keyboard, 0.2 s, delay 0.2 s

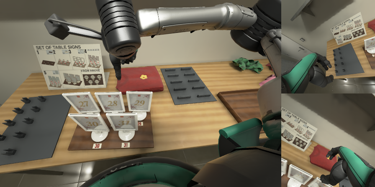R -73 217 302, -14 98 16, -2 -17 99, 60, tips 15 9 124, 24 84 125, 6 84 125, -10 40 66, -21 39 59. L -518 108 6, 1 100 -2, 48 -2 -88, 22, tips 15 -28 124, 24 -65 125, 6 -65 125, -10 -40 66, -21 -39 60. Base. Head -17 48. Camera 561, 1 76 65, 100 -1 0

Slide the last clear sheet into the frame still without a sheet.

-
